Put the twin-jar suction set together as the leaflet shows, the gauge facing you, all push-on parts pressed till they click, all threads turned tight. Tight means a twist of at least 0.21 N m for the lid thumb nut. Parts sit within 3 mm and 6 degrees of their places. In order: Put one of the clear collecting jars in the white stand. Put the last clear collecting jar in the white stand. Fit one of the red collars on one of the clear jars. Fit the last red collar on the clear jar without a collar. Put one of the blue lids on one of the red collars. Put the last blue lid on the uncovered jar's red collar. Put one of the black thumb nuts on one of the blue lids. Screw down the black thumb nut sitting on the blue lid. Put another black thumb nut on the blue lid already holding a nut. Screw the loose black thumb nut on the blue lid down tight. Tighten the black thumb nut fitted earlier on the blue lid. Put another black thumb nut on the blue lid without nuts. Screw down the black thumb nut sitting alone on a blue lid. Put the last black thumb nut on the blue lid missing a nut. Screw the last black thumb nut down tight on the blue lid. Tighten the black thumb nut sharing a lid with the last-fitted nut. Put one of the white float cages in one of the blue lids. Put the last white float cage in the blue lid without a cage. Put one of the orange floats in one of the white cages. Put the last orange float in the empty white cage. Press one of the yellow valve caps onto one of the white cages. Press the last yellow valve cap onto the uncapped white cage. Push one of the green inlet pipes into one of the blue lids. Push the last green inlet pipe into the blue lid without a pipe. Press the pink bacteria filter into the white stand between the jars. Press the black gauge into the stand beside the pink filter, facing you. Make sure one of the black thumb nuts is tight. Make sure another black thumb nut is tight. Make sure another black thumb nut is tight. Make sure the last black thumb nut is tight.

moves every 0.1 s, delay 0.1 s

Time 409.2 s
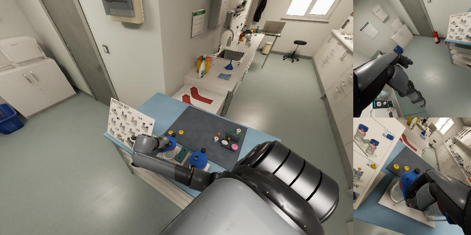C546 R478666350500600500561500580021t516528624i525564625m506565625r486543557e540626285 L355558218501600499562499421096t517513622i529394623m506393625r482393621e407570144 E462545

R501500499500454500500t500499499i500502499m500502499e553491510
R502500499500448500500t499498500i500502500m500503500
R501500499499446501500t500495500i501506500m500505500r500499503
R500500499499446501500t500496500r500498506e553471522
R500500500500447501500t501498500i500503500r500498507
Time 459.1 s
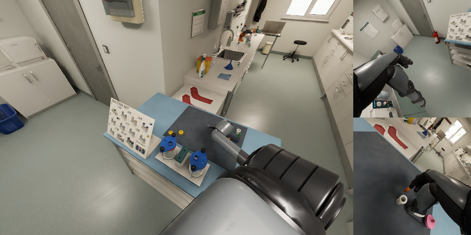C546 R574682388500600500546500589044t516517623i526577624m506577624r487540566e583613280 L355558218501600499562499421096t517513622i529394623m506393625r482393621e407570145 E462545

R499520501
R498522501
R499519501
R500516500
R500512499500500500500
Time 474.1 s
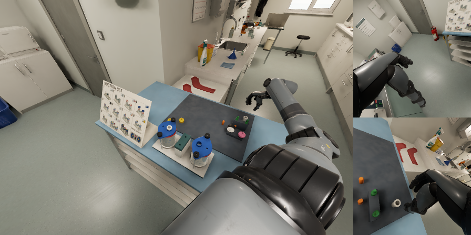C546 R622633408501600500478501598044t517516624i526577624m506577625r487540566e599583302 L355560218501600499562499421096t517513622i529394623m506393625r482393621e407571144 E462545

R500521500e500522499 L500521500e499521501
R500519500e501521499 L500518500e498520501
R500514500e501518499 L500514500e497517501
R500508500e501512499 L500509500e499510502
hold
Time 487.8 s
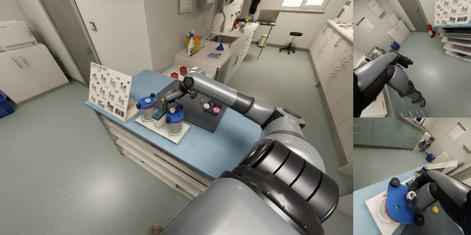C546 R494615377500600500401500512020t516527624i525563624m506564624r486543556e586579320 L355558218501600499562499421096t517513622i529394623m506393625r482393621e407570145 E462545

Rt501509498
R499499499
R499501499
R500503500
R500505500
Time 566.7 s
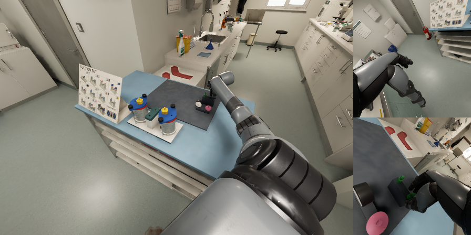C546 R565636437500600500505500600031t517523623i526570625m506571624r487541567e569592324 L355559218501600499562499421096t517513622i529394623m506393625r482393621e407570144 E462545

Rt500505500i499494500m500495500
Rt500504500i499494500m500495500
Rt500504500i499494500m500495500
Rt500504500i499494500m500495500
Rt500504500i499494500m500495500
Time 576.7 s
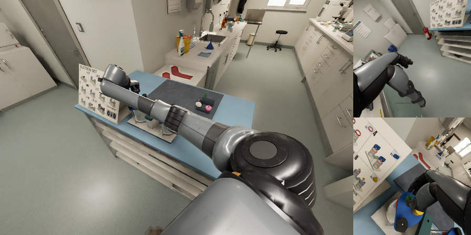C546 R435611406498600503523498597024t517526623i525567625m506568625r487542559e503582328 L355559218501600499562499421096t517513622i529394623m506393625r482393621e407570144 E462545

R537484512499479499500r500499505
R547497516499475500500
R551506517499474500500r500499502
R550510517499474499500
R548513516499474499500
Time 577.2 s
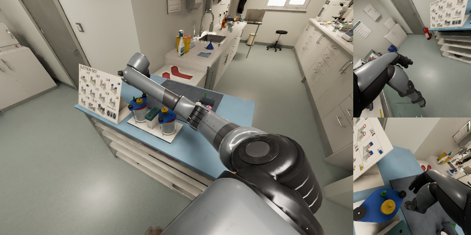C546 R455605412498600502483498598033t517522623i526572624m506572625r487540566e526588334 L355559218501600499562499421096t517513622i529394623m506393625r482393621e407570144 E462545

R547515516500474500500
R548518516500474500500
R548520516500474499500
R545522515500475499500
R540523514499476500500
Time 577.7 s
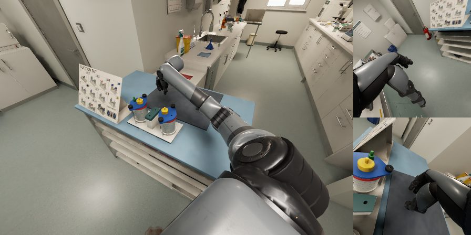C546 R481614421499600501438499578033t517522623i526572624m506572625r487540567e548589333 L355559218501600499562499421096t517513622i529394623m506393625r482393621e407570144 E462545

R530522510499481500500
R519518506500486499500
R509510503501492499500
hold
hold
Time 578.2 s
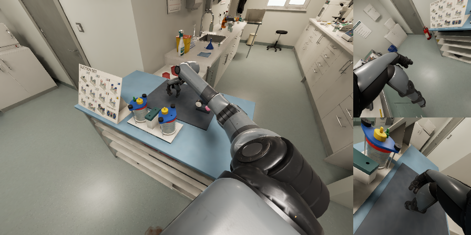C546 R495624426500600501416499555033t517522623i526572624m506572625r487540567e552586334 L355559218501600499562499421096t517513622i529394623m506393625r482393621e407570144 E462545

hold
B501500499
B505500491
B514500475
R501501502 L499501503 B524499457
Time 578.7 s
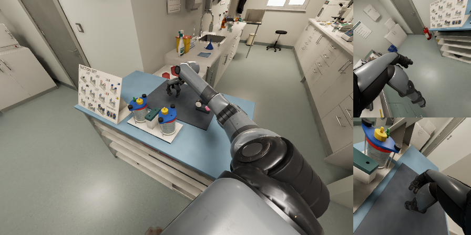C546 R495623426500600501416499555033t517522623i526572624m506572625r487540567e551586334 L355559218500600500562499421096t517513622i529394623m506393625r482393621e407570145 E462545

R501504504 B532498443
R501505505 B537498437
L500499505 B539498435
R502499500 B538498438
L502499498 B533498444
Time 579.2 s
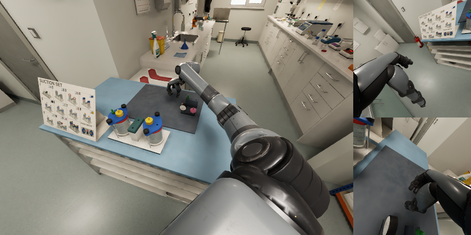C546 R496624426500600501416500555033t517522623i526572624m506572625r487540567e552586333 L355559218501600499562499421096t517513622i529394623m506393625r482393621e407570144 E462545

R501498498 B525499457
R500499498 L502499497 B516499474
R499498497
R498497496 L501500494
hold
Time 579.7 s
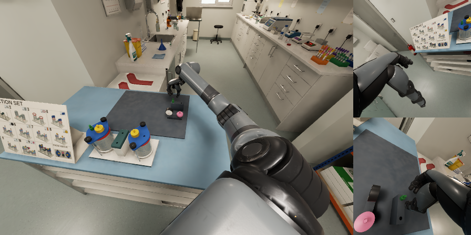C546 R495624425500600500416500555033t517522623i526572624m506572625r487540567e552586332 L356559218501600499562498421096t517513622i529394623m506393625r482393621e407570143 E462545

R500498499 L500500497
hold
hold
hold
hold
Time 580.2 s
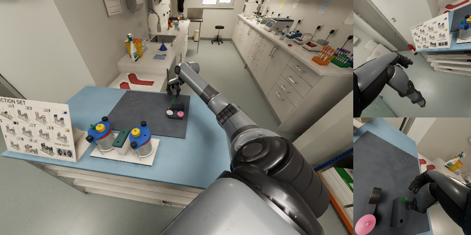C546 R495624426500600501416499555033t517522623i526572624m506572625r487540567e552586333 L355559218501600499562499421096t517513622i529394623m506393625r482393621e407570144 E462545

hold
hold
R499512502
R499523504499500500500
R499526503
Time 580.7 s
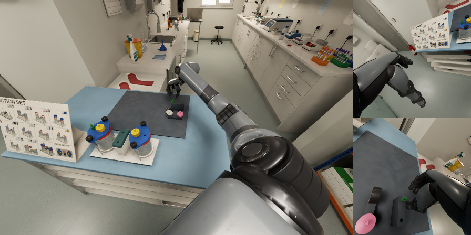C546 R495625426500600501416499555033t517522623i526572624m506572625r487540567e551587334 L355559218501600499562499421096t517513622i529394623m506393625r482393621e407570145 E462545

R499523501
R500519500
R500514499
R500507499
R500503500
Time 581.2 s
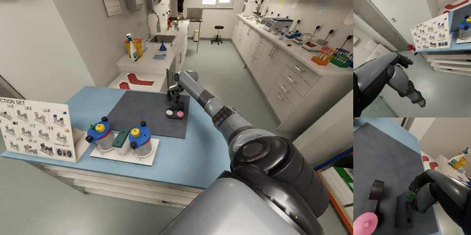C546 R494637427500600500416500555033t517522623i526572624m506572625r487540567e548589333 L355559218501600499562499421096t517513622i529394623m506393625r482393621e407570144 E462545

hold
hold
R501501501t500502500i500498500m500497500
R501500501t500504500i500496500m500495500
Ri500496500m500495500
R500500500t500504500i500496500m500495500
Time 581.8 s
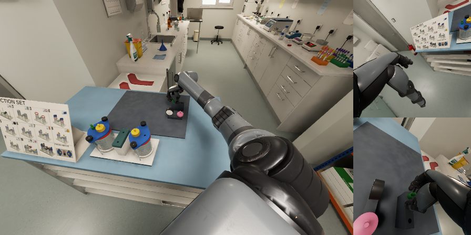C546 R494637427500600500416500555030t517523623i526570624m506569625r487540567e548589333 L355559218501600499562499421096t517513622i529394623m506393625r482393621e407570145 E462545

Rt500504500i500496500m500495500
Ri500496500m500495500
Rt500504500i500496500m500495500
Rt500504500i500496500m500495500
Rt500504500i500496500m500495500
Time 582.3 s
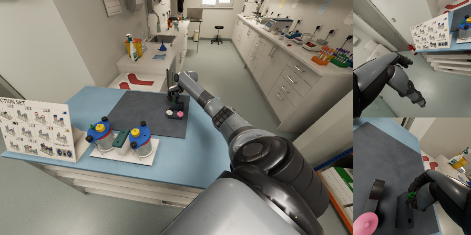C546 R494637427500600500416500555019t517528623i525564625m506562625r487540567e548589333 L355559218501600499562499421096t517513622i529394623m506393625r482393621e407570144 E462545

Rt500504500i500495500m500495500
Rt500504500i500495500m500495500
Rt500505500i500495500m500495500
R500500500t501505499i500498499m500498499
R500498500t502514495i500494497m500494496r500501498
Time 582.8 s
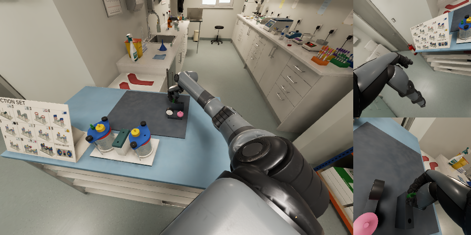C546 R494637427500600500416500555009t517532624i525559625m506556625r487540567e548589333 L355559218501600499562499421096t517513622i529394623m506393625r482393621e407570144 E462545

R500487500t503523490i499489495m500490493r500500497
R500474500t503524490i499487495m500489494
R500467500t502523491i499486495m500489495r500500497
R499466498500501500500r500500497
R493465492500504500500m500489494r500500497
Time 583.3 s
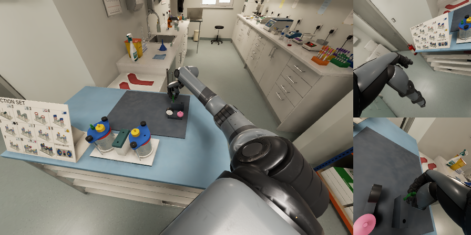C546 R494628427500600500416500555005t517535623i525559624m506554624r487540563e550587334 L355559218501600499562499421096t517513622i529394623m506393625r482393621e407570144 E462545

R485466483499508500500t503523491r500500497
R476471473499512500500
R469477465500515500500r500501497
R465481461500515500500
R464482461499516500500
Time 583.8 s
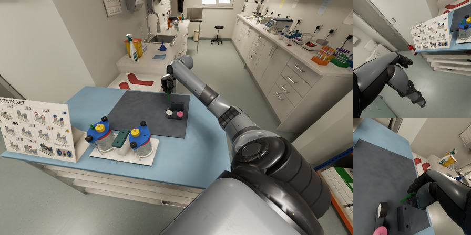C546 R485611416500600500427500569005t517534623i525558624m506554624r487541559e554589332 L355559218501600499562499421096t517513622i529394623m506393625r482393621e407570144 E462545

R464484462499516500500r500501499
R464484462500516500500
R464485461500515500500
R464485460499515500500
R464485461499516500500
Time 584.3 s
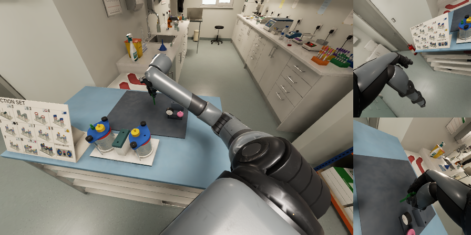C546 R465602394500600501451499587005t517534623i525558624m506554624r487542557e546594330 L355559218501600499562499421096t517513622i529394623m506393625r482393621e407570144 E462545

R464486461500516500500
R464487461500515499500
R465487461499515499500
R466487461499515500500e458492497
R466487463500514500500e464484501
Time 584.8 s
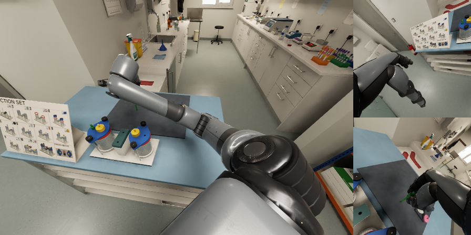C546 R446594373500600500479500598005t517534623i525558624m506554624r487542557e526594330 L355559218501600499562499421096t517513622i529394623m506393625r482393621e407570144 E462545

R472489470500511500500e485461518
R481493479500509500500e498454523
R494497491499505500500e501472513
hold
hold
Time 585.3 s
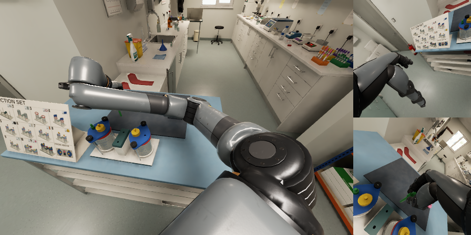C546 R433590359501600501498499600005t517534623i525558624m506554624r487542557e517578336 L355559218501600499562499421096t517513622i529394623m506393625r482393621e407570145 E462545

hold
B499500500
B491500497
R500500499 B476500491
B461501481
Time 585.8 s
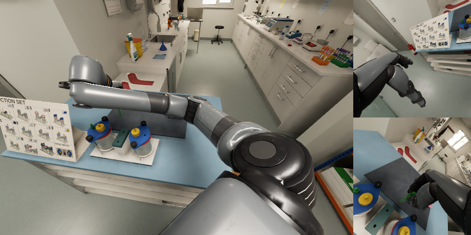C546 R434590359500600499498501600005t517534623i525558624m506554624r487542557e518578335 L356559218501600499562499421096t517513622i529394623m506393625r482393621e408570143 E462545

B451502472
R507495496 L507496495 B449502471
B455502475
B467502479
B482502487
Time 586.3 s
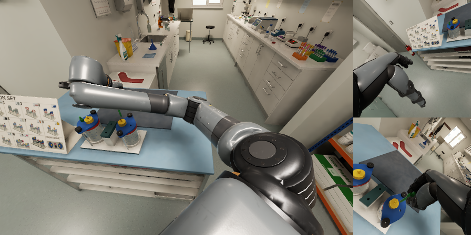C545 R433589359500600500497500600005t517534623i525558624m506554624r487542557e515579337 L355558218500600500562500421096t517513622i529394623m506393625r482393621e405570146 E462545

hold
hold
hold
hold
R501498497
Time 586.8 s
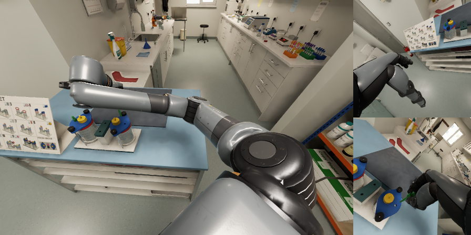C546 R434590359500600499497501600005t517534623i525558624m506554624r487542557e518578335 L356559218501600499562499421096t517513622i529394623m506393625r482393621e408570144 E462545

hold
hold
hold
hold
R500507498i499486494m500490495r500501499 B500500500
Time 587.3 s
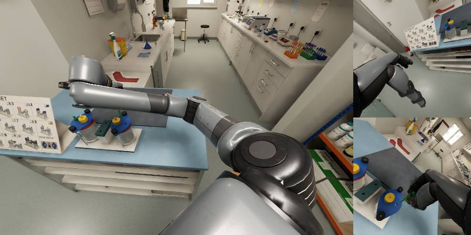C546 R433590359500600500497500600005t517534623i525558624m506554624r487542557e517578336 L355559218501600499562499421096t517513622i529394623m506393625r482393621e407570144 E462545

R500515496
R500517497
R500514499
R500508500
hold
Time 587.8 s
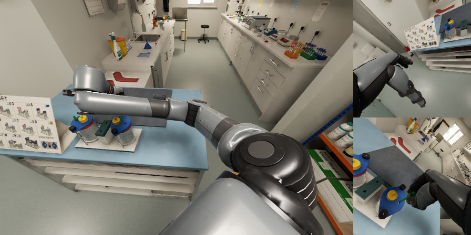C546 R433596358500600500497500600005t517534623i525558624m506554624r486543556e519582335 L355559218501600499562499421096t517513622i529394623m506393625r482393621e407570145 E462545

hold
hold
hold
hold
R501502500502500501500
